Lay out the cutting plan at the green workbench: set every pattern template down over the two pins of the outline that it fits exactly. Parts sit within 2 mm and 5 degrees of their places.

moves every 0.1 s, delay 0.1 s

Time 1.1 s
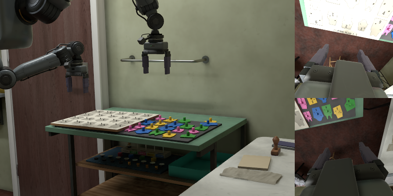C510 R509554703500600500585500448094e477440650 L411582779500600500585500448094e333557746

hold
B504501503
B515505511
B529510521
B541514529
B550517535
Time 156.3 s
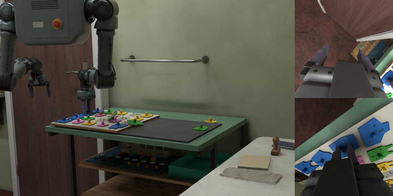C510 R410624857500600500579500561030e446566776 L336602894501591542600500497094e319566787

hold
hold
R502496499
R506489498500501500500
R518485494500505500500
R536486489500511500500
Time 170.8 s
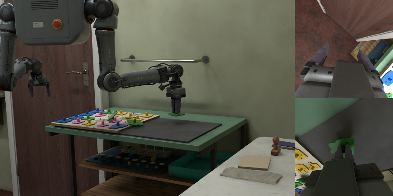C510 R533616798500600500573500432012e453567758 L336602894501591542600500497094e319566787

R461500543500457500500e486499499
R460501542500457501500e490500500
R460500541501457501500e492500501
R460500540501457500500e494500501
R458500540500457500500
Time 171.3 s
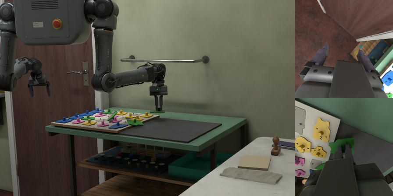C510 R511615821500600500600500508012e447567757 L336602894501591542600500497094e319566787

R457500539500457501500
R457500538500458501500
R458502537500459500500
R463505531501463500500
R471509524501470501500
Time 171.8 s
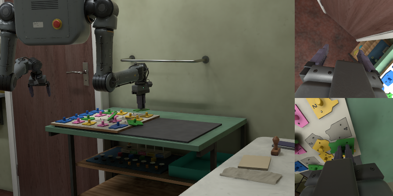C510 R487616841501600499563500578012e448567760 L336602894501591542600500497094e319566787

R482511515500481501500
R492511507500491500500
R498507502
hold
hold
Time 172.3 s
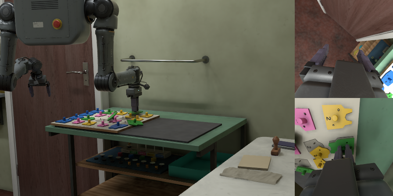C510 R480621846500600500542500591012e449567762 L336602893501591542600500497094e320566787

hold
R500500499
R499502499500501500500
R499504500
R500505500
R501505500
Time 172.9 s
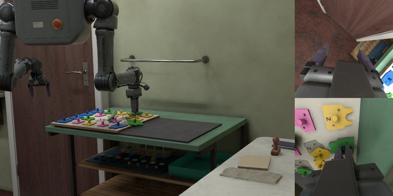C510 R480622846500600500543500590012e449567762 L336602894501591542600500497094e320566787

R500506500
hold
hold
hold
R500500500500500500518
hold
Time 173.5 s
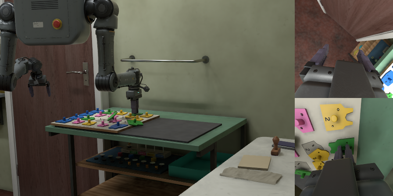C510 R480624846500600500543500590012e450567762 L336602894501591542600500497094e320566787

hold
hold
hold
hold
R500496500
R500489499
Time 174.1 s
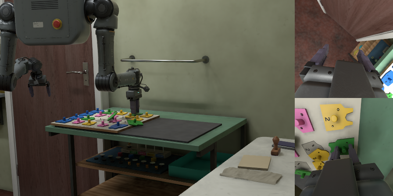C510 R480624846500600500543500590030e450567762 L336602894501591542600500497094e320566787

R499481496
R497474492
R496478488
R496490487
R497498490
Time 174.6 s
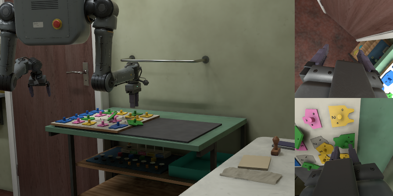C510 R479614843500600500543500590030e445567760 L336602894501591542600500497094e320566787

hold
hold
hold
hold
R498500494499505501500
